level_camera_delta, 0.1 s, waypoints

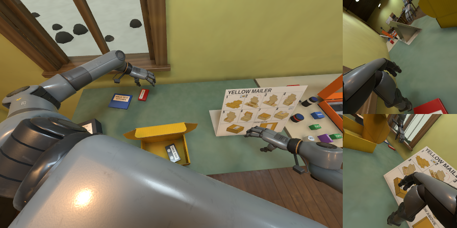R 437 589 170, -8 99 12, -61 -15 77, 82, tips 17 -2 124, 28 96 124, 6 96 124, -17 96 121. L -163 549 541, 14 97 19, -99 14 1, 81, tips 16 2 124, 28 -96 125, 6 -96 125, -17 -96 121. Base. Head 21 60. Camera 692, 0 87 50, 100 0 0

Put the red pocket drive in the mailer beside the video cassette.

R500500500500501500501t500500500i500500500m500500500r500500500 L482524508502507507500t500500500i500500500m500500500r500500500 B501500500
